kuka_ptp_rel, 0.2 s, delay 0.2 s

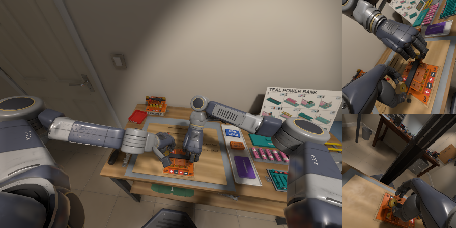R joints 20 83 -91 79 118 -102 -110, 377 -62 964, 0 0 -100, -99 13 0, 28, tips 15 25 124, 24 68 125, 6 69 125, -10 40 66, -22 39 60. L joints 44 94 -105 129 49 -56 65, 374 65 963, 0 0 -100, -83 56 0, 29, tips 15 -25 124, 24 -69 126, 6 -69 125, -10 -40 66, -21 -39 59. Torso joints 597. Base. Camera 116 11 1462, 72 9 -69, 13 -99 0

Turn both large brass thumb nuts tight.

R: PTP_REL {A1 -5.20, A2 4.62, A3 -6.32, A4 0.67, A5 -0.73, A6 -0.95, A7 -14.76}
R: GRIP(28.2)
L: PTP_REL {A1 -9.59, A2 -3.45, A3 2.06, A4 -3.36, A5 1.86, A6 -17.12, A7 17.58}
SET_torso({t1 -1.6})
